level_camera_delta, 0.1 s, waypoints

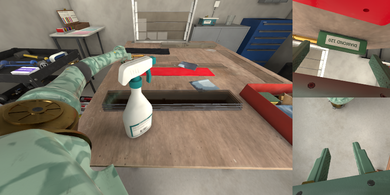R 337 280 -63, -24 95 -21, -33 12 94, 41. L -169 317 820, -5 50 87, -100 0 -5, 109. Base. Head 50 42. Camera 355, 0 67 74, 100 0 0

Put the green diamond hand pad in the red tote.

R500500500500500500500 L500503506500499500500 B500499500 E498500
